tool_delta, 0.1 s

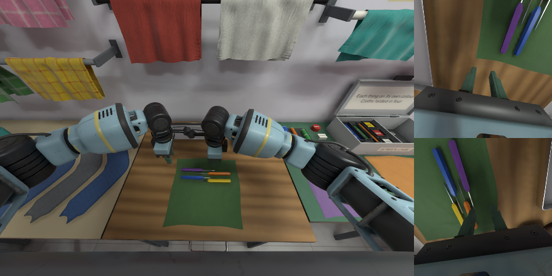R 28 484 312, 1 100 -1, 3 1 100, 34. L -152 482 328, -1 100 -1, -1 -1 -100, 30. Base. Head 0 48. Camera 1310, 0 74 67, 100 0 0

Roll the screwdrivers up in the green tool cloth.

R478505505500500500500 L532500507500500500502
